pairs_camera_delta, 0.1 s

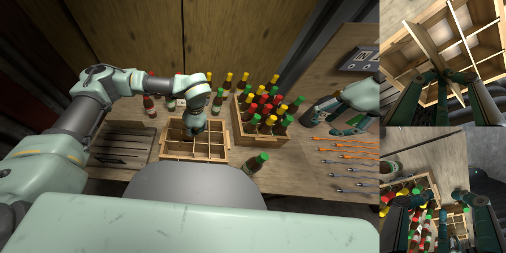R 425 -10 391, 0 57 82, -76 54 -37, 41, tips 0 -29 146, 24 14 146, -25 15 146. L 20 26 566, 1 57 82, 100 6 -6, 0, tips 0 10 146, 4 -4 145, -5 -4 145. Base. Camera 626, 0 -57 -82

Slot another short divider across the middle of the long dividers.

R: position x=+0 y=+0 z=+0 grip=+1 thumb thumb_x=+0 thumb_y=+0 thumb_z=+1 index index_x=+0 index_y=+0 index_z=+0 middle middle_x=-1 middle_y=+0 middle_z=+0 | L: position x=+0 y=+18 z=+26 rotation rx=+0.1 ry=+0.0 rz=+0.0 grip=+36 thumb thumb_x=+0 thumb_y=-28 thumb_z=-19 index index_x=-31 index_y=+19 index_z=-32 middle middle_x=+31 middle_y=+18 middle_z=-30 | base forward=+0 left=+0 turn_left=+0.0
